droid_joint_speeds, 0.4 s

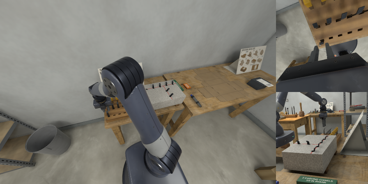R joints -34 39 86 0 55 35, 442 262 90, 0 0 -100, -1 -100 0, 26. Torso joints 494. Base. Camera 17 133 699, 65 -19 -74, -27 -96 0

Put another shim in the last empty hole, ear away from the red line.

[0.00, 0.03, 0.00, 0.00, -0.03, 0.00, 0.77, 0.000, 0.000, 0.000, 0.000]
